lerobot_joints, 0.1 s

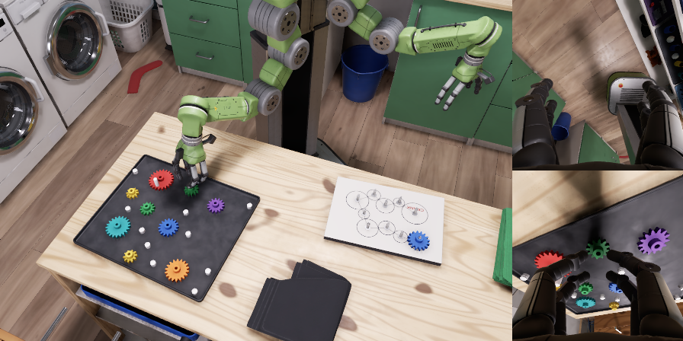R joints 75 -24 61 86 127 138 40, 185 -585 66, 6 -25 -97, 97 23 0, 26, tips 19 -21 146, 18 21 146, -18 21 147, -18 -21 147. L joints 26 -35 92 60 71 -161 135, 397 350 97, 0 0 -100, 0 -100 0, 126, tips 18 74 147, 18 -74 147, -18 -74 147, -18 74 147. Torso joints 634. Base. Camera 1037 -808 1148, -55 30 -78, 52 85 -4
{"right_j1.pos": 74.6, "right_j2.pos": -24.3, "right_j3.pos": 60.7, "right_j4.pos": 86.4, "right_j5.pos": 127.1, "right_j6.pos": 137.8, "right_j7.pos": 39.7, "right_grip.pos": 21, "right_thumb_x.pos": 18.7, "right_thumb_y.pos": -21.0, "right_thumb_z.pos": 146.4, "right_index_x.pos": 18.4, "right_index_y.pos": 21.2, "right_index_z.pos": 146.5, "right_middle_x.pos": -18.4, "right_middle_y.pos": 20.8, "right_middle_z.pos": 146.7, "right_ring_x.pos": -18.4, "right_ring_y.pos": -20.6, "right_ring_z.pos": 146.7, "left_j1.pos": 25.7, "left_j2.pos": -35.2, "left_j3.pos": 92.0, "left_j4.pos": 60.4, "left_j5.pos": 71.1, "left_j6.pos": -160.7, "left_j7.pos": 135.5, "left_grip.pos": 100, "left_thumb_x.pos": 18.4, "left_thumb_y.pos": 74.0, "left_thumb_z.pos": 146.6, "left_index_x.pos": 18.4, "left_index_y.pos": -74.1, "left_index_z.pos": 146.5, "left_middle_x.pos": -18.4, "left_middle_y.pos": -74.1, "left_middle_z.pos": 146.5, "left_ring_x.pos": -18.4, "left_ring_y.pos": 74.1, "left_ring_z.pos": 146.5, "t1.pos": 634.4, "forward.pos": 0.0, "left.pos": 0.0, "turn_left.pos": 0.0}

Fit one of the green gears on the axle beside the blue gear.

{"right_j1.pos": 74.4, "right_j2.pos": -20.3, "right_j3.pos": 56.8, "right_j4.pos": 84.4, "right_j5.pos": 129.6, "right_j6.pos": 134.3, "right_j7.pos": 42.3, "right_grip.pos": 21, "right_thumb_x.pos": 18.8, "right_thumb_y.pos": -21.1, "right_thumb_z.pos": 146.4, "right_index_x.pos": 18.4, "right_index_y.pos": 20.9, "right_index_z.pos": 146.4, "right_middle_x.pos": -18.4, "right_middle_y.pos": 20.6, "right_middle_z.pos": 146.1, "right_ring_x.pos": -18.4, "right_ring_y.pos": -20.4, "right_ring_z.pos": 146.1, "left_j1.pos": 25.6, "left_j2.pos": -35.2, "left_j3.pos": 92.0, "left_j4.pos": 60.4, "left_j5.pos": 71.1, "left_j6.pos": -160.7, "left_j7.pos": 135.5, "left_grip.pos": 100, "left_thumb_x.pos": 18.4, "left_thumb_y.pos": 74.0, "left_thumb_z.pos": 146.6, "left_index_x.pos": 18.4, "left_index_y.pos": -74.1, "left_index_z.pos": 146.5, "left_middle_x.pos": -18.4, "left_middle_y.pos": -74.1, "left_middle_z.pos": 146.5, "left_ring_x.pos": -18.4, "left_ring_y.pos": 74.1, "left_ring_z.pos": 146.5, "t1.pos": 634.4, "forward.pos": 0.0, "left.pos": 0.1, "turn_left.pos": 0.0}
